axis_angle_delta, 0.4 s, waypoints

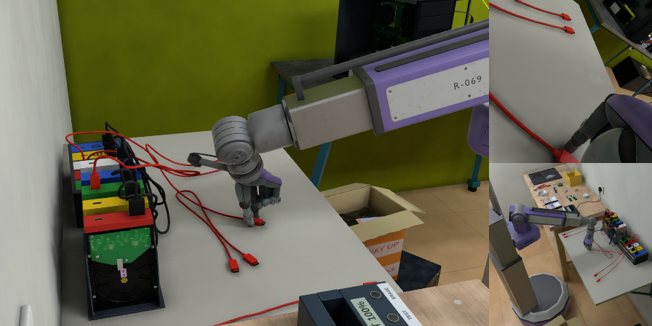R 440 -352 15, 2 9 -100, -86 -51 -6, 0, tips 15 38 123, 15 67 123, 7 37 87, -8 31 78, -18 32 70. Base. Camera 1020 436 604, -52 -74 -43, -82 57 2

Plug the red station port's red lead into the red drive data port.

position: -0.1 0.0 -0.4; rotation: 0.06 0.99 -0.12 0.4; thumb: 0.2 1.7 -0.8; index: 0.2 -1.6 -0.3; middle: 0.0 -0.2 -0.5; ring: 0.0 -0.2 -0.6; little: 0.3 -0.2 -0.7
base: 0.0 0.0 0.0
